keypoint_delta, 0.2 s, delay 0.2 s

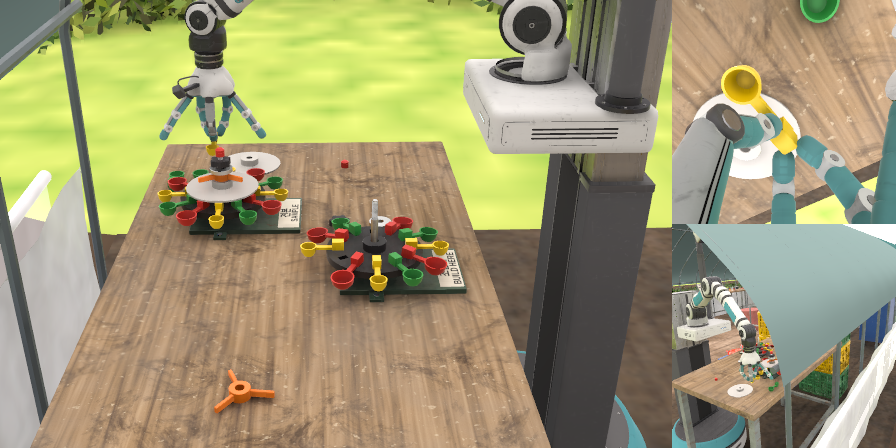R -269 635 1676, -1 100 0, -5 0 100, 18, tips 0 -16 146, 103 -33 137, 11 14 146, -10 14 147, -105 -34 137. Base. Camera 722, 0 46 89, 100 1 0

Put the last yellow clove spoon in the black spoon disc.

R568448418514499519491499482t500509495i489503506m494494496r506494496l505502504 B500500500
